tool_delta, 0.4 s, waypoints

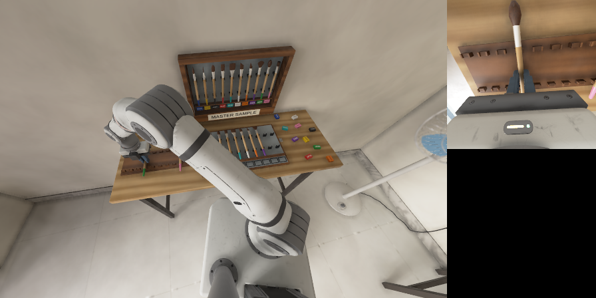R -385 642 362, 0 100 -1, 99 0 16, 9. Base. Camera 655, 0 83 56, 100 0 0

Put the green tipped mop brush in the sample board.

R500516464500500500491
